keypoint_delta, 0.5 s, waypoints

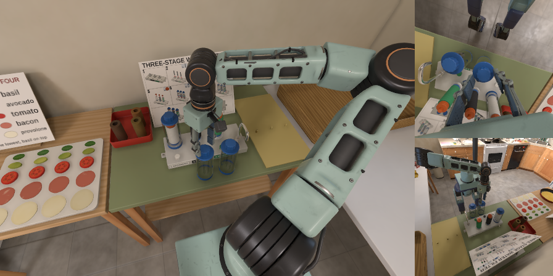R -11 516 380, 0 100 0, -67 0 -74, 53. Base. Head -15 52. Camera 714, 0 78 62, 100 0 0

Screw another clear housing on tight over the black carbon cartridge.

R500516500500499500500499500 B500500500 E500500
